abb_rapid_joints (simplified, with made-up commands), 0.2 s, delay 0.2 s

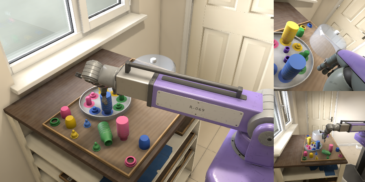R joints -15 94 96 -38 -97 96, 639 36 169, 3 -1 -100, 10 -100 1, 63, tips 15 8 122, 21 86 123, 4 87 123, -12 87 120, -28 87 105. Torso joints 688. Base. Camera 37 669 856, 47 -64 -61, -82 -57 -3
MoveAbsJ [-14.6,94.0,95.8,-37.5,-97.1,95.8], v10, fine, tool0;
g_MoveTo 63.3;
Set_thumb [14.8,8.3,122.1];
Set_index [21.0,86.4,123.2];
Set_middle [3.9,86.8,122.7];
Set_ring [-12.4,86.8,119.9];
Set_little [-27.8,87.3,104.9];
Set_torso [688.3];
Set_base [0.0,0.0,0.0];

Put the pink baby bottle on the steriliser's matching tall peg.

MoveAbsJ [-20.7,92.8,41.0,-36.4,-101.8,101.3], v1500, fine, tool0;
g_MoveTo 63.4;
Set_thumb [14.9,8.2,122.1];
Set_index [20.9,86.3,123.2];
Set_middle [3.9,87.0,122.7];
Set_ring [-12.3,86.3,119.9];
Set_little [-27.7,86.8,104.6];
